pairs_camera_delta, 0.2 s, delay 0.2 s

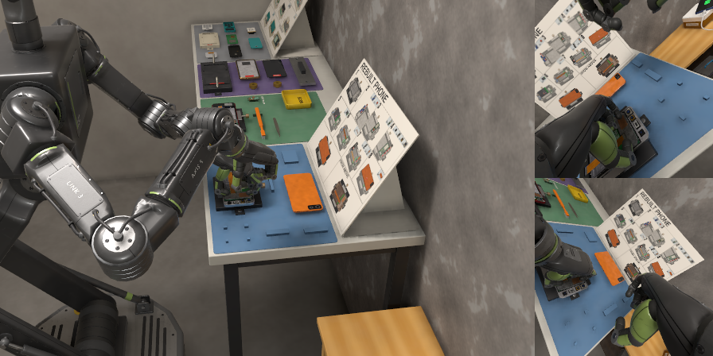R -28 15 1268, 1 83 56, 79 -36 51, 25, tips 17 19 107, 17 74 108, 6 43 74, -10 41 66, -22 40 59. L -73 45 1434, 2 83 56, -100 1 2, 24, tips 16 -20 106, 16 -74 107, 6 -44 74, -10 -40 66, -21 -39 59. Base. Camera 868, -1 -83 -56

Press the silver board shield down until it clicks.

R: position x=+0 y=+0 z=+0 grip=+1 thumb thumb_x=+0 thumb_y=+0 thumb_z=+0 index index_x=+0 index_y=+0 index_z=+0 middle middle_x=+0 middle_y=+0 middle_z=+0 ring ring_x=+0 ring_y=+0 ring_z=+0 little little_x=+0 little_y=+0 little_z=-1 | L: position x=-1 y=+1 z=+2 rotation rx=+0.3 ry=-4.7 rz=-2.9 grip=+1 thumb thumb_x=+1 thumb_y=+0 thumb_z=+1 index index_x=-1 index_y=-2 index_z=+2 middle middle_x=+0 middle_y=+0 middle_z=-1 ring ring_x=+0 ring_y=+0 ring_z=-1 little little_x=+0 little_y=+0 little_z=+0 | base forward=+0 left=+0 turn_left=+0.0
